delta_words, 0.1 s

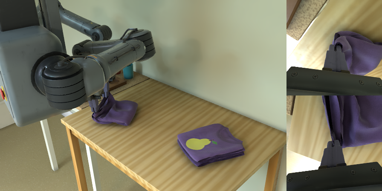R -254 707 1212, 2 99 16, 97 2 -25, 4. L -221 707 1343, -4 99 -16, 97 0 -25, 3. Base. Camera 777, -3 47 88, 100 5 0

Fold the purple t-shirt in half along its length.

R left 4 down 13 away 1 tipaway 0 open 2 L left 4 down 13 away 1 open 2 B500500500
